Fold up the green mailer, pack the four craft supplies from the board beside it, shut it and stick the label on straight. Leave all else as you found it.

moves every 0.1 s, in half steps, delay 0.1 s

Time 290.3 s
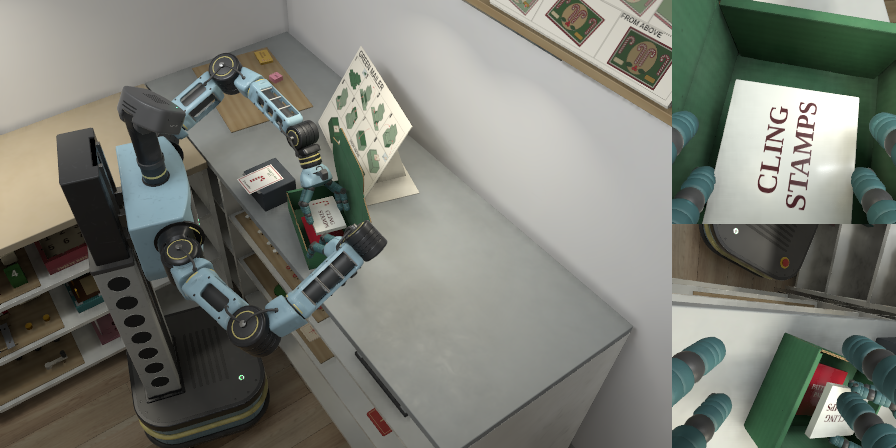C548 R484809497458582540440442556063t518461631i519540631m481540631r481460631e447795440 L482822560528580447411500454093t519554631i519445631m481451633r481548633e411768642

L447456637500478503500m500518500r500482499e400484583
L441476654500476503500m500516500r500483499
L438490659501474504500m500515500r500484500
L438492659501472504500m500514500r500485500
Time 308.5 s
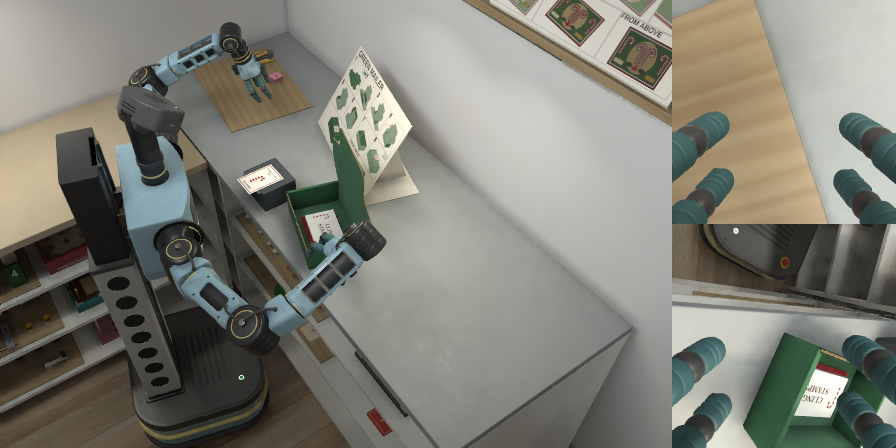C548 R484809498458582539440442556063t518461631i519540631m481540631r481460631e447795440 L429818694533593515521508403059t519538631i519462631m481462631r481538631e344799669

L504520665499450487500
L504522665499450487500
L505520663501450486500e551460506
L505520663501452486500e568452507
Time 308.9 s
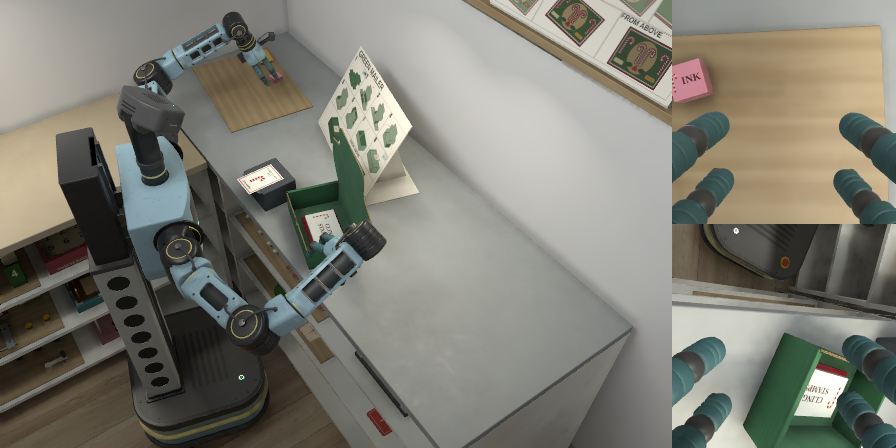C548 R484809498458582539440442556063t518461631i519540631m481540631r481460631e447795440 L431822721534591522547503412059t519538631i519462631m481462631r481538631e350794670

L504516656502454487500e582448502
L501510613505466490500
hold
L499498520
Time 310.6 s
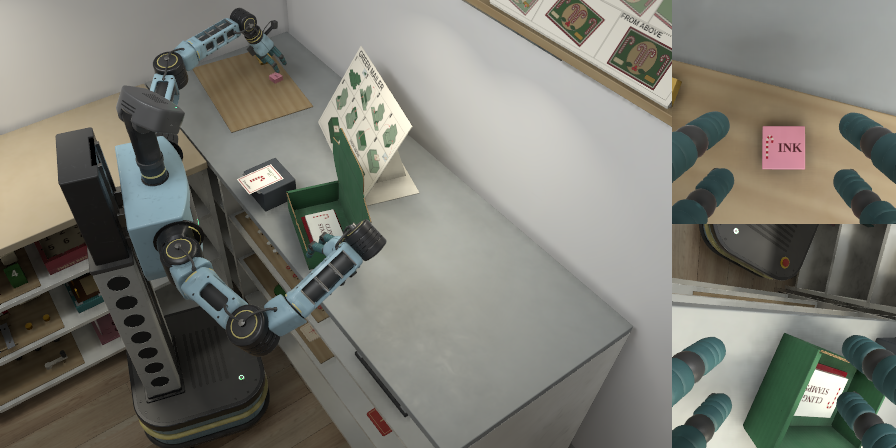C548 R484809498458582539440443556063t518461631i519540631m481540631r481460631e447795440 L434832745534589530565501424059t519538631i519462631m481462631r481538631e365789671

L512564511
L505550506
L501532502
hold
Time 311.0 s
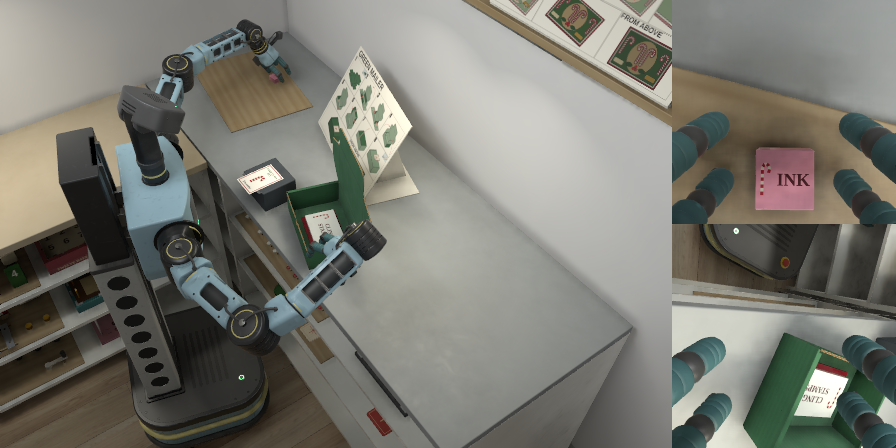C548 R484809498458582539440443556063t518461631i519540631m481540631r481460631e447795440 L436841747534589530566501425059t519538631i519462631m481462631r481538631e368791671

hold
hold
hold
Lt500488500i500512500m500512500r500488500
hold
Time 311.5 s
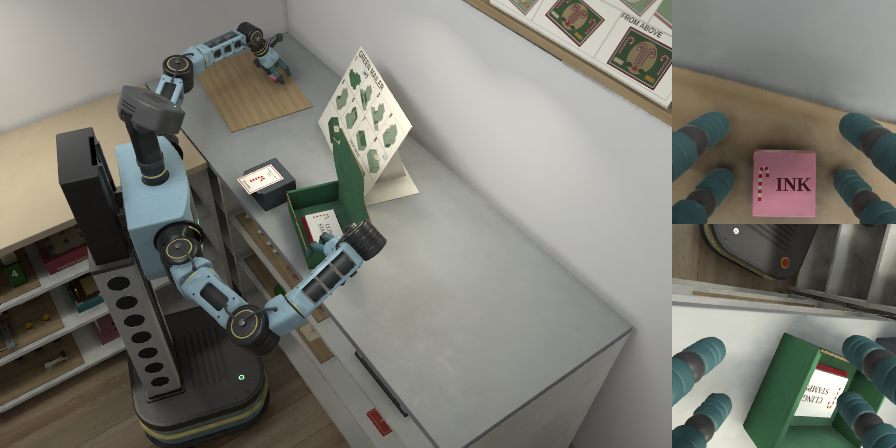C548 R484809498458582539440442556063t518461631i519540631m481540631r481460631e447795440 L436842746534589530566501425056t519536631i519464631m481463631r481537631e368791671

Lt500488500i500512500m500512500r500488500
Lt500493500i500511500m500511500r500488500
Lt500496499i500505499m500506499r500494499
Lt500491498i500512497m500512497r500488497
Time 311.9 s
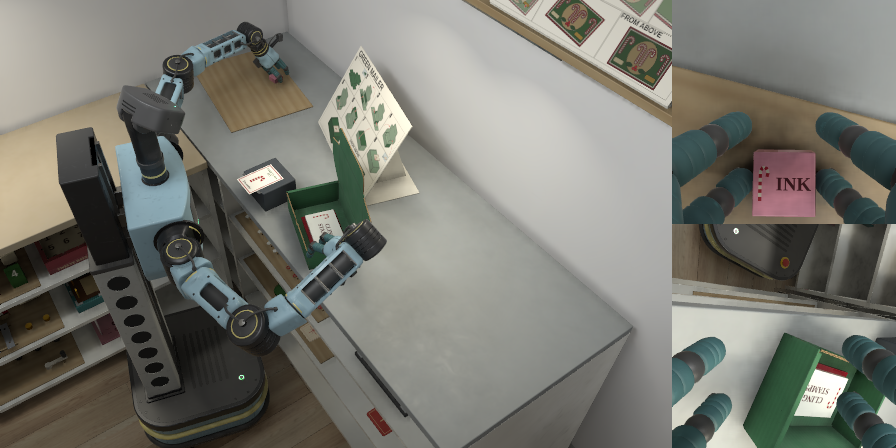C548 R484809498458582539440442556063t518461631i519540631m481540631r481460631e447795440 L436842746534589530566501425030t519524631i519477631m481476631r481525631e368791671

Lt500488496i500517494m500518494r500482494
Lt500489496i500516494m500519493r500481493
Lt500493498i500511496
Lt500498500i500503499m500517494r500483494
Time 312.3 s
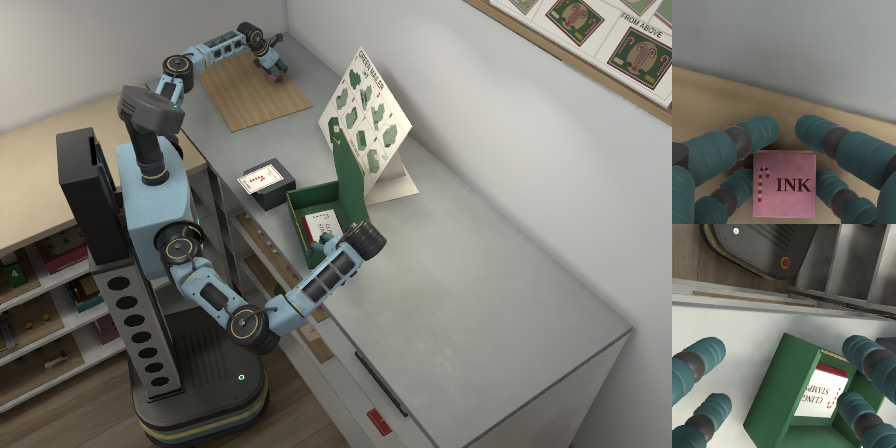C548 R484809498458582539440442556063t518461631i519540631m481540631r481460631e447795440 L436842746534589530566501425003t519512627i519493625m481477631r481524630e368791671

L499488498t500502501i500498501m500515495r500485495
L499470498t500509504i500486506m500503501r500496501
L498440489500504500500m500504501r500495501
L499410469500510500500
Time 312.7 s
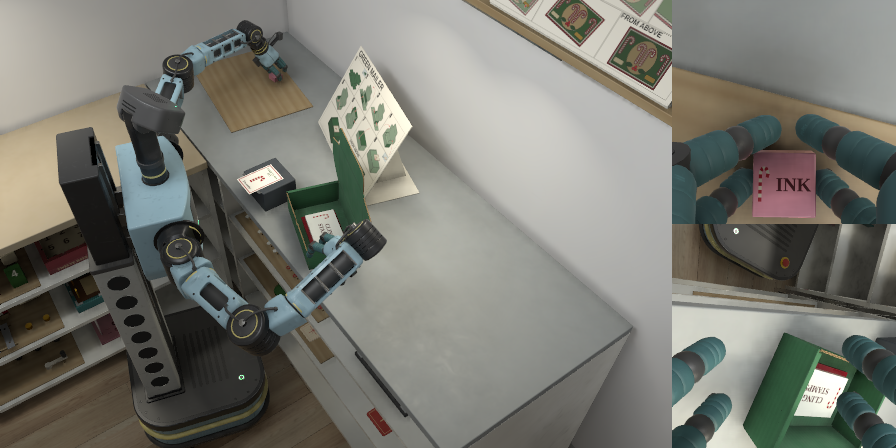C548 R484809498458582539440442556063t518461631i519540631m481540631r481460631e447795440 L436838746534589530566501425017t519518630i519485629m481476632r481524632e368790671

L498392438500520500500m500506500r500493500
L496388402500532500500m500507499r500492499
L493408371500544500500m500508498r500492498
L493438347498556501500m500509498r500491498
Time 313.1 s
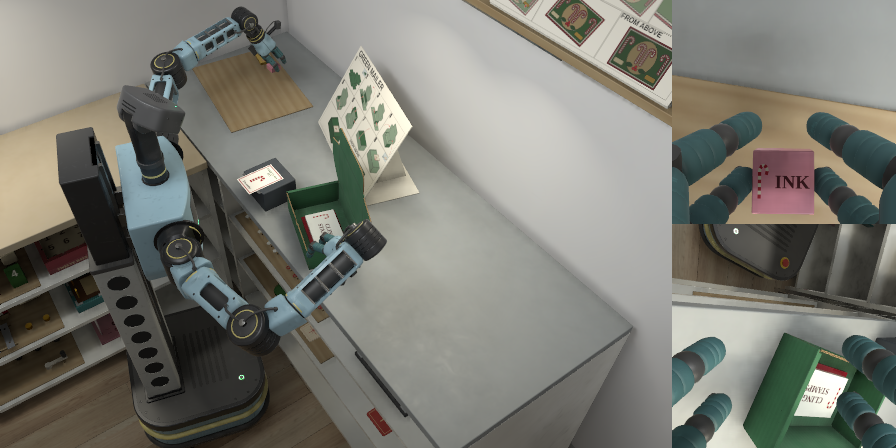C548 R484809498458582539440442556063t518461631i519540631m481540631r481460631e447795440 L436821733538589525553501415024t519520631i519480631m481476633r481524633e358789671

L492466334498564501500m500510497r500491497
L494482327497570500500m500511497r500490497
L494488324497572500500r500489497
L493490322496572501500m500512496r500489496
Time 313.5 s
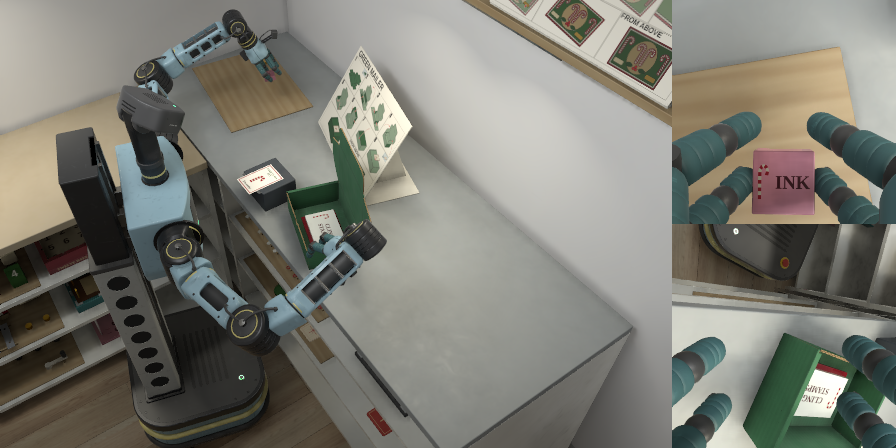C548 R484809498458582539440442556063t518461631i519540631m481540631r481460631e447795440 L435816705545589510519502402024t519520631i519480631m481476632r481524632e346797670

L496490323497572503500r500488496
Re503500500 L498492323497572503500m500513496r500487496e493514498
L510494323497572503500m500513496
L524494327496572501500m500514496r500486496
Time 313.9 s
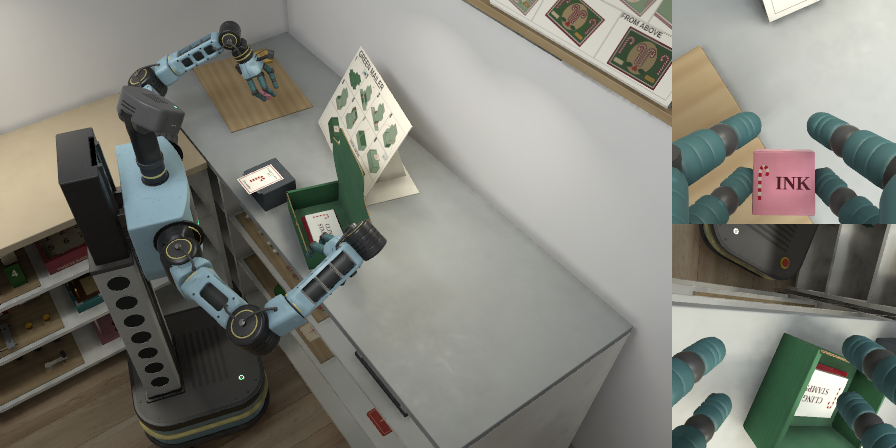C548 R484809498458582539440442556063t518461631i519540631m481540631r481460631e447795440 L435815675544589492478502402024t519520631i519480631m481476632r481524632e343800669

L542496330496572501500m500515495r500485495
L559500334496570501500e563430508
L573502337496568501500m500516495r500484495e582412505
L579502342497566500500r500483495e601404496
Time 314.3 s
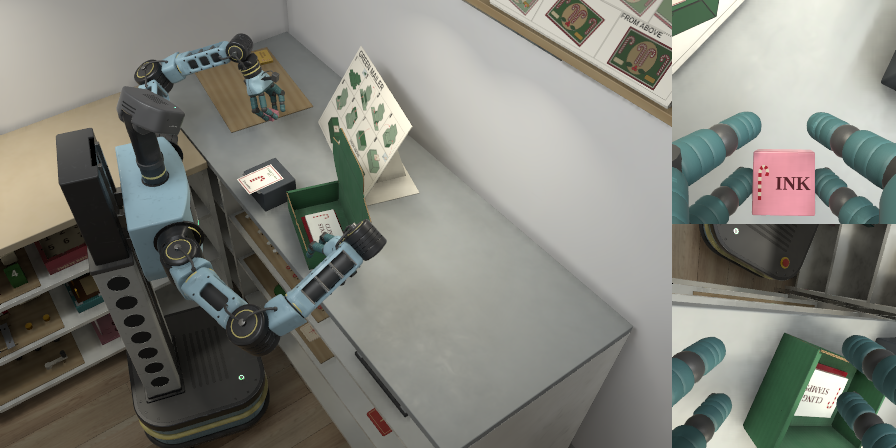C548 R484809498458582539440443556063t518461631i519540631m481540631r481460631e447794440 L444815647536590475442501419024t519520631i519480631m481477632r481524632e353790670

L582502345497564500500m500517494r500483494e617406485
L583504344497560500500r500482494e629418474
L581504341496554498500m500518494e634430462
L574506336496544498500m500519494r500481494e632444450
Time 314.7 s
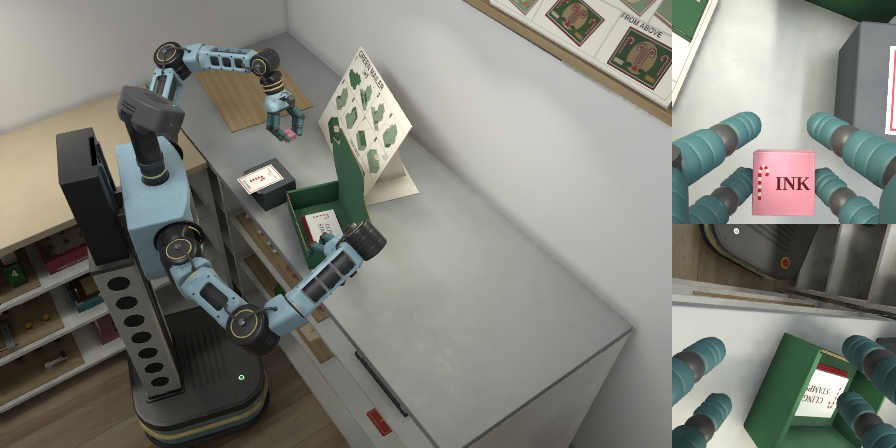C548 R484809497458582539440443556063t518461631i519540631m481540631r481460631e446794440 L458815621524590464417500444024t519520631i519480631m481477632r481523632e373775667

L566508333497534497500r500480493e626452440
L560510332497524497500m500520493e621462431
L556510331497518497500r500479493e617468421
L553510330496516498500m500521493e613476411
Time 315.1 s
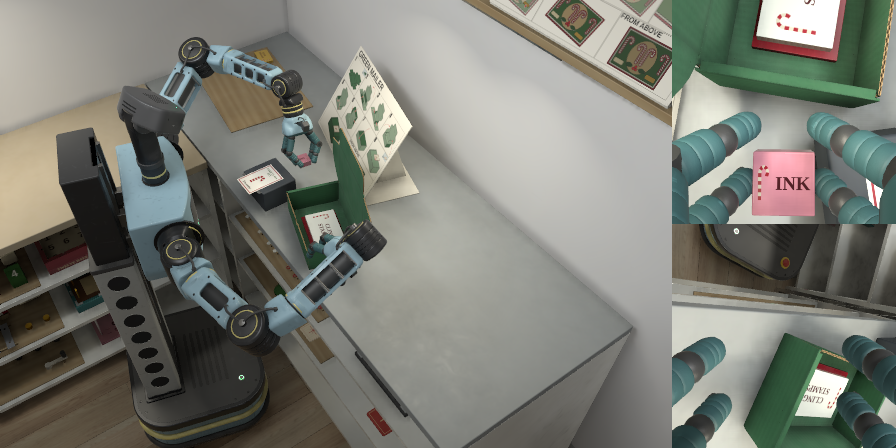C548 R484809497458582539440443556063t518461631i519540631m481540631r481460631e446794440 L469817593518590460409500458024t519520631i519480631m481477632r481523632e394768655

L552510329497516497500r500478492e610484401
L552510329497514497500m500522492e605494389
L552512329497514497500m500523492r500477492e598504379
L552510329497514497500e591514367
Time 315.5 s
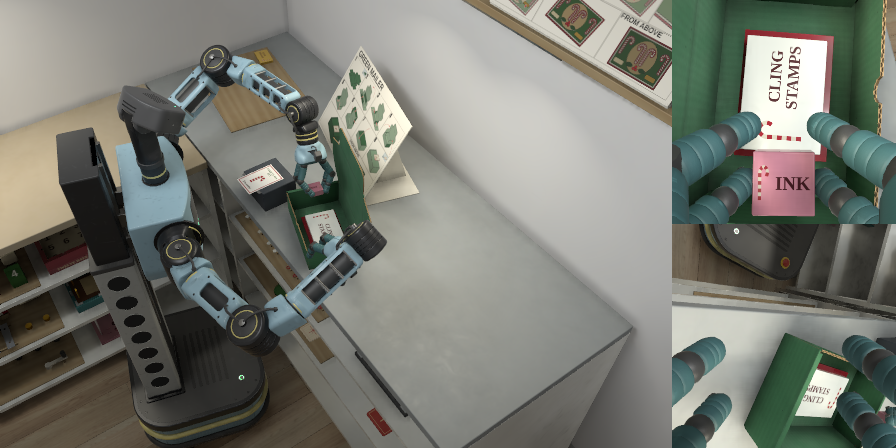C548 R484809497458582539440442556063t518461631i519540631m481540631r481460631e446794440 L478818565514590459406499467024t519520631i519480631m481477632r481523632e412765637

L543510358m500524491r500476491e571518384
L524506409497506497500r500475491e541514426
Lm500525491e516508470
Lr500474491
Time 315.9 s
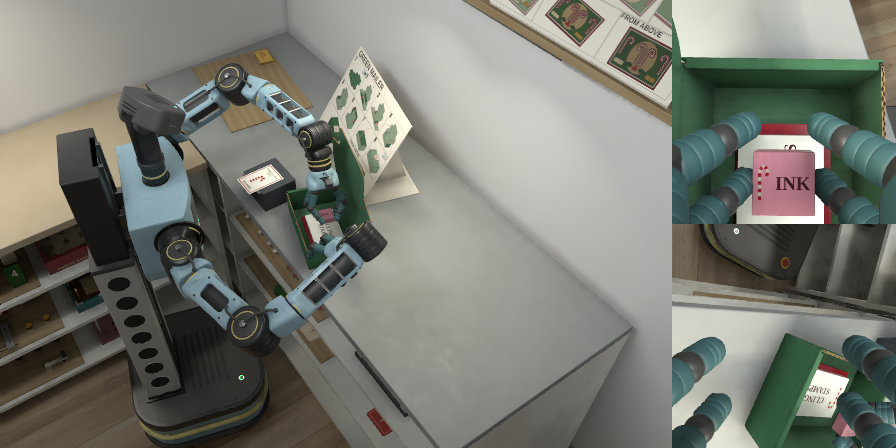C548 R484809497458582539440442556063t518461631i519540631m481540631r481460631e446794440 L484820546512590458404500471024t519520631i519480631m481477632r481523632e421767622

Lm500526490r500474490
hold
Lm500527490r500473490
L500508500m500527489r500473489
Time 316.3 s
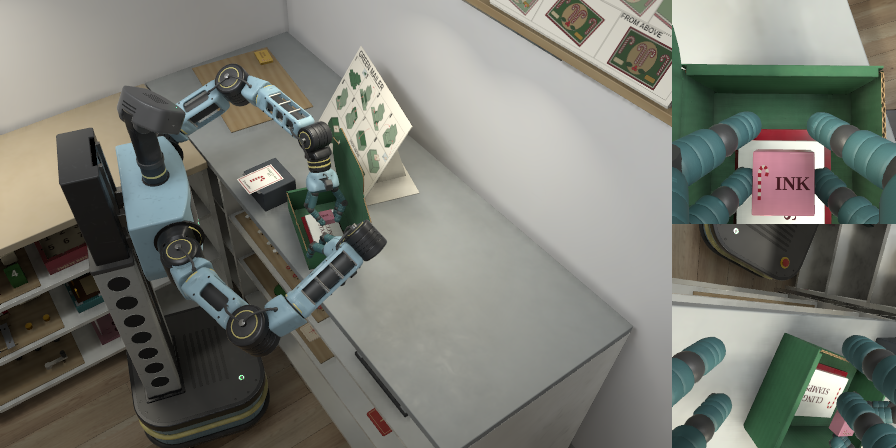C548 R484809497458582539440442556063t518461631i519540631m481540631r481460631e446794440 L484820546513589457404500471024t519520631i519480631m481477632r481523632e421767623

L503530500m500528489r500472489
L504556499
L504578499m500529488r500471488
L500582500
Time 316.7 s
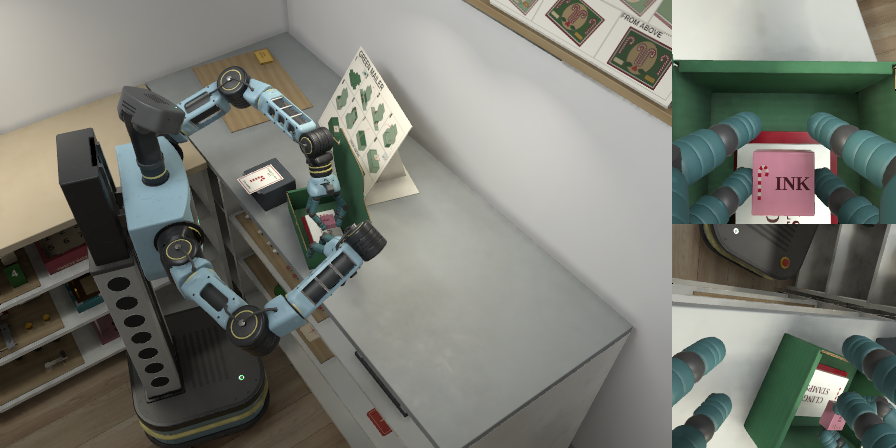C548 R484809497458582539440442556063t518461631i519540631m481540631r481460631e446794440 L485828546513589457404500471024t519520631i519480631m481477632r481523632e422771622

L498568501m500530488r500470488
L496546501r500470487
L496524501m500531487
Lr500469487
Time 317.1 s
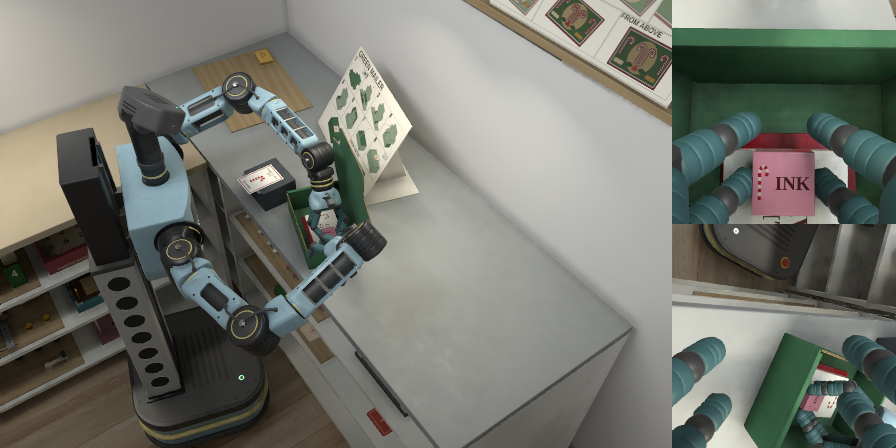C548 R484809497458582539440442556063t518461631i519540631m481540631r481460631e446794440 L485837546513589457404500471024t519520631i519480631m481477632r481523632e424775623

Lr500469486
Lm500532486r500468486
hold
Lm500533485r500467485
hold
L497498503m500534485
Lr500466484
Lm500535484
L497498503r500465484
Lr500465483e499496496
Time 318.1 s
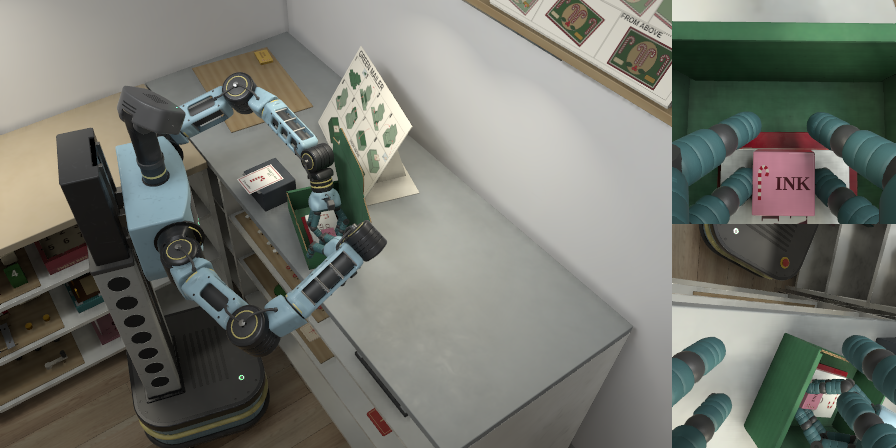C548 R484809497458582539440442556063t518461631i519540631m481540631r481460631e446794440 L485837546513589457404500471024t519520631i519480631m481477632r481523632e424775623

Lm500536483
Lr500464483
Lr500464482
Lt500509500i500491500m500529486r500471486
Lt500515500i500485500m500522489r500478489
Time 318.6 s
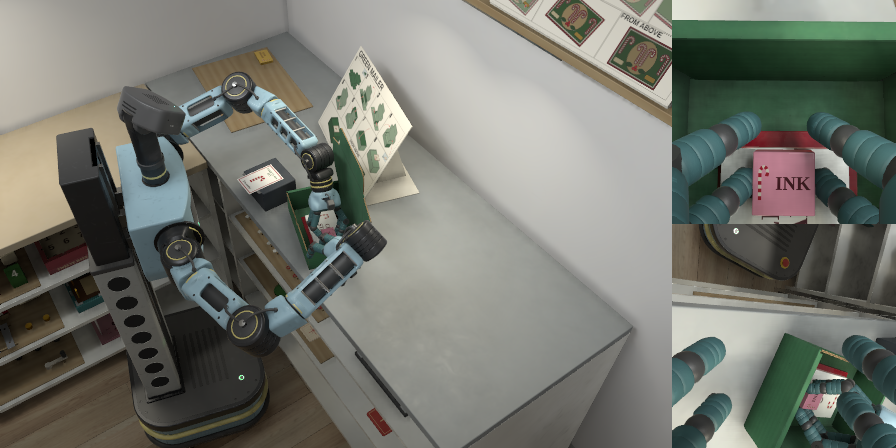C548 R484809497458582539440442556063t518461631i519540631m481540631r481460631e446794440 L485837546513589457404500471024t519520631i519480631m481477632r481523632e424774623

Lm500520490r500480490
Lm500517491r500482491
Lm500515493r500484492
Lm500514494r500486493
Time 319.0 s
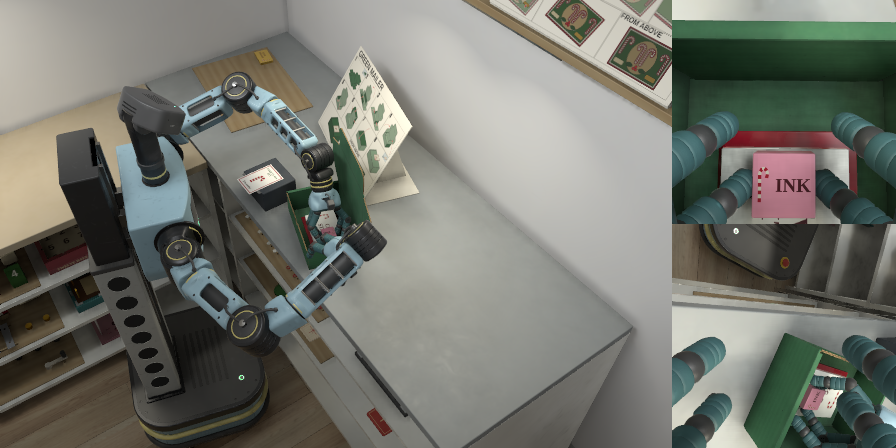C548 R484809497458582539440442556063t518461631i519540631m481540631r481460631e446794440 L485837546513589457404500471052t519534631i519466631m481477630r481523630e424774623

Lm500512495r500489495
Lm500510496r500491496
Lm500508498r500493498
Lm500506499r500495499
